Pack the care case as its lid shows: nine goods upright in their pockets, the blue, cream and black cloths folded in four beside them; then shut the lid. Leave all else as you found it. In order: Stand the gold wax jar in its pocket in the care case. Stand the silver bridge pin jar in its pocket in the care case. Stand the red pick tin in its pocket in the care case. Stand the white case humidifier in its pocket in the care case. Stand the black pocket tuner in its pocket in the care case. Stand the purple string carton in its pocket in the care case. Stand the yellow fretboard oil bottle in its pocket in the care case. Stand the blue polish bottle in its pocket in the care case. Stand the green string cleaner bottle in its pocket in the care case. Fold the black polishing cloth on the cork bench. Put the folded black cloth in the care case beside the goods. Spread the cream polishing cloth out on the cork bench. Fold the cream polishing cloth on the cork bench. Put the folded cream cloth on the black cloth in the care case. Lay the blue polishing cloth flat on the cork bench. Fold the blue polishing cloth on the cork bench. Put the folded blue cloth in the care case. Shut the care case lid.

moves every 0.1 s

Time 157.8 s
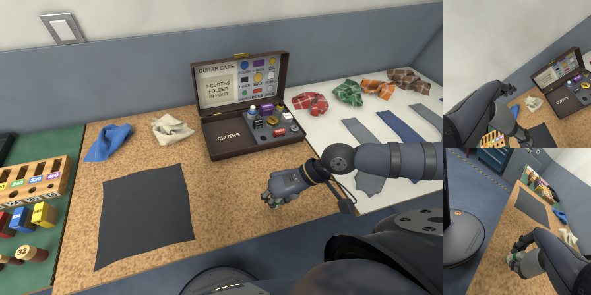C552 R542639305500600500400500492014t516532624i523558625m506564625r491541557l479541552e630555280 L489517344500600500531500405096t515512623i521394624m504394625r487393622l472396602e433499280 E482552

R500471508r499501499
R500477515500502500500
R500485521500506500500
R500493528500509500500r500502499
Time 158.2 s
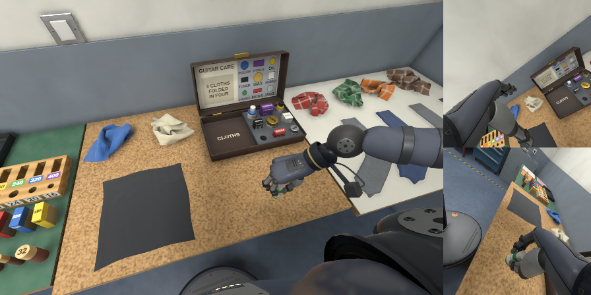C552 R542629311500600500400500496014t516532624i523558625m506564625r490542556l478541551e630552279 L489517344500600500531500405096t515512623i521394624m504394625r487393622l472396602e433499280 E482552

R500498537500511500500
R500500543500512500500
R499500544500512500500
R499500545500512500500
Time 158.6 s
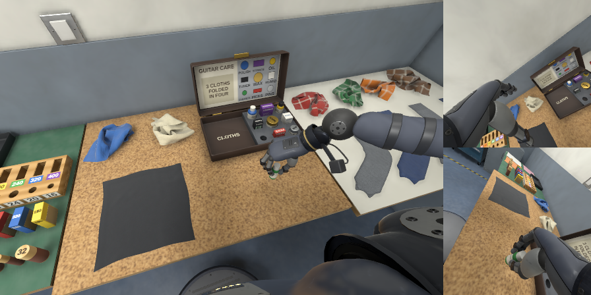C552 R542628328500600499401500513014t516532624i523558625m506564625r490543556l478542551e628558284 L489517344500600500531500405096t515512623i521394624m504394625r487393622l472396602e433499280 E482552

R500500544500512500500e491514516
R500500545501512500500e490512517
R500500545501512499500
R499500544500512499500
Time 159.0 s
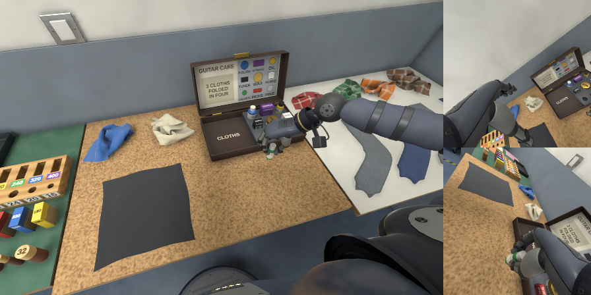C552 R542628347500600499405501530014t516532624i523558625m506564625r490543556l478542551e624564291 L489517344500600500531500405096t515512623i521394624m504394625r487393622l472396602e433499280 E482552

R499500544501512500500
R500500545501512500500
R500500545501512500500
R500501538501511500500
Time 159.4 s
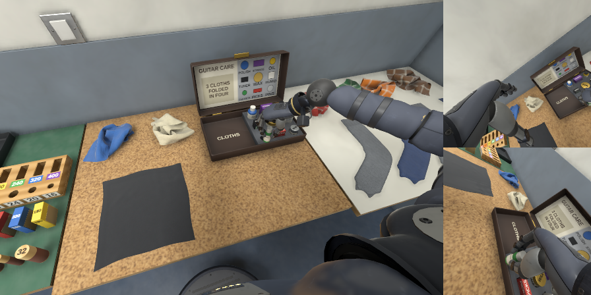C552 R542629366500600499411500546014t516532624i523558625m506564625r490543556l478541551e617570299 L489517344500600500531500405096t515512623i521394624m504394625r487393622l472396602e433499280 E482552

R500503526501508500500
R500507515500505500500
R500512507
R500515502t500516494
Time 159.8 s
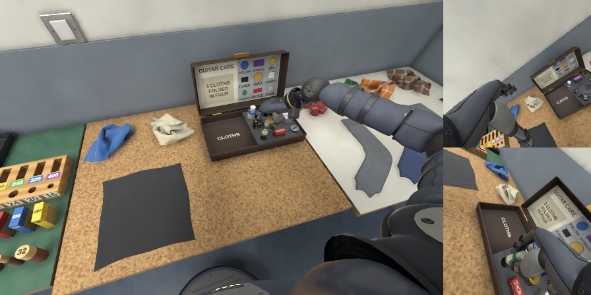C552 R542632375500600499416500554014t516532624i523558625m506564625r490543556l478541551e613573303 L489517344500600500531500405096t515512623i521394624m504394625r487393622l472396602e433499280 E482552

R500513500
R500508500501500499500
hold
hold
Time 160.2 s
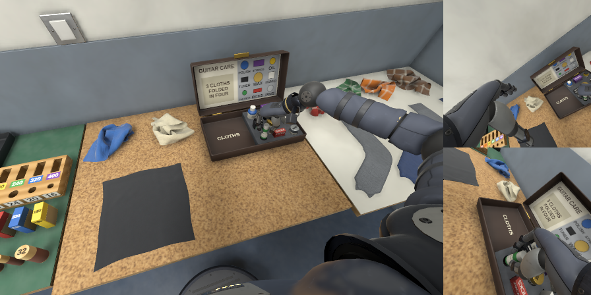C552 R542636375501600500416501554014t515531624i523557625m506564625r490543556l478541551e613574303 L489517344500600500531500405096t515512623i521394624m504394625r487393622l472396602e433499280 E482552

hold
R501500499
R501501499
R501501499
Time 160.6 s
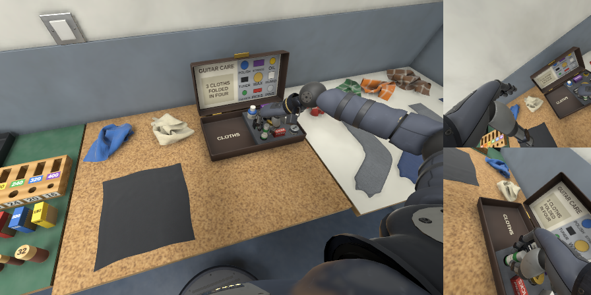C552 R543636375501600500416501554014t515531624i523557625m506564625r490543556l478541551e613574303 L489517344500600500531500405096t515512623i521394624m504394625r487393622l472396602e433499280 E482552

R500502499
R500504500
R500507500
R500508500
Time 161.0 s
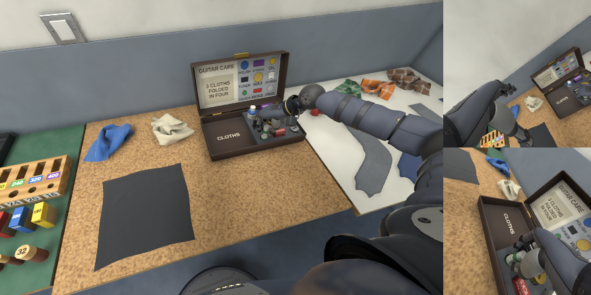C552 R543638375501600500416501554014t515531624i523557625m506564625r490543556l478541551e613575303 L489517344500600500531500405096t515512623i521394624m504394625r487393622l472396602e433499280 E482552

R500508499
R500507499e499500501
R500507500e499500501
R500507500e499501501
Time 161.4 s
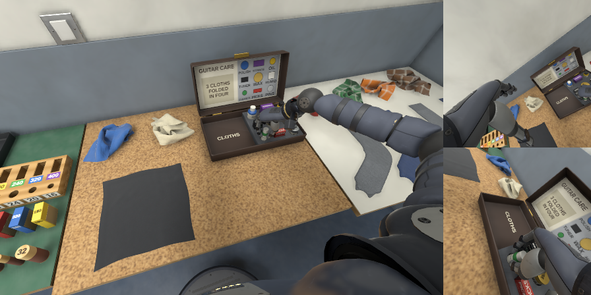C552 R543641375501600500416501554014t515531624i523557625m506564625r490543556l478541551e612576303 L489517344500600500531500405096t515512623i521394624m504394625r487393622l472396602e433499280 E482552

R500507499
R500504500
R500502500
hold
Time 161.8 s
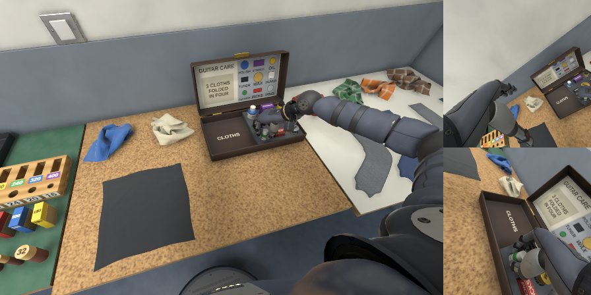C552 R543643374501600500416501554014t515531624i523557625m506564625r490543556l478541551e612576303 L489517344500600500531500405096t515512623i521394624m504394625r487393622l472396602e433499280 E482552

hold
Rt501512497i499495498m500492497
Rt500504499i500498499m500497499
Rt500499500i500501500m500501500
Rt500498500i500502500m500502500
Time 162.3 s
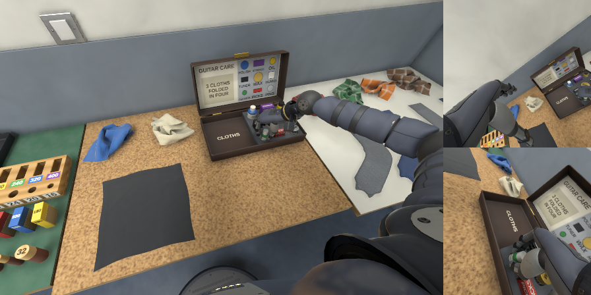C552 R543643374501600500416501554016t515530624i523558625m506564625r490543556l478541551e612576303 L489517344500600500531500405096t515512623i521394624m504394625r487393622l472396602e433499280 E482552

Rt500497500i500504500m500503500
Rt500496500i500504500m500504500
Rt500493500i500511500m500507500r500498504l500499502
Rt500495500m500505500r500499503l500498505
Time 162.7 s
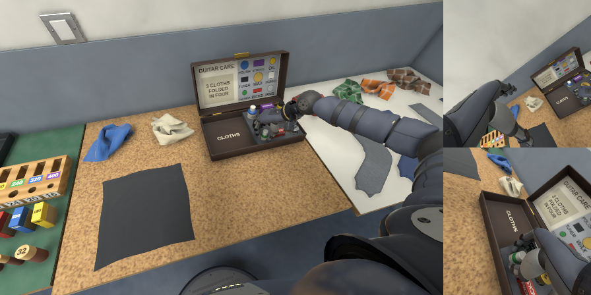C552 R543643374501600500416501554026t514525624i523564625m506569625r490543557l478541552e612576303 L489517344500600500531500405096t515512623i521394624m504394625r487393622l472396602e433499280 E482552

Ri500508500r500498507l500499504
Rr500500504
Rr500500504l501500502
Rr500500502l500500502
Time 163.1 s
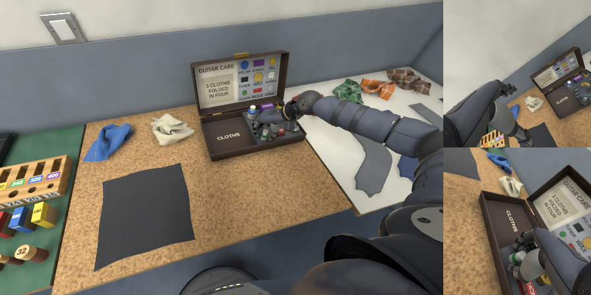C552 R543643374501600500416501554034t514522624i523572625m506572625r490541563l478540556e612576303 L489517344500600500531500405096t515512623i521394624m504394625r487393622l472396602e433499280 E482552

Rr500500502l500500502
Rl500500502
Rr500499501
R500499500r500499501
R500494500r500499501
R500487500t501499500l501499501
